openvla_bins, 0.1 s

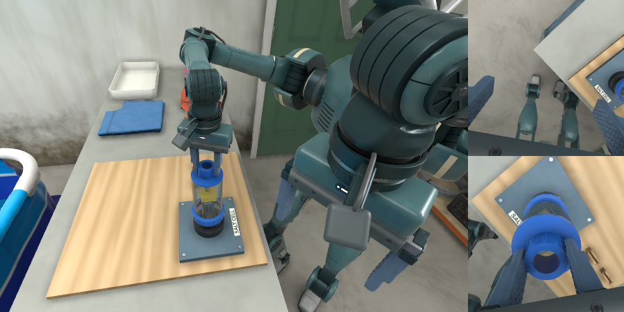R -66 28 601, -4 76 64, -97 -18 14, 41. L 108 100 296, -4 76 65, -70 -49 52, 110. Base. Camera 1484, 4 -76 -65

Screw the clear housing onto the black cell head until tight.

127 131 131 128 128 128 73 128 128 128 128 128 128 255 128 128 128
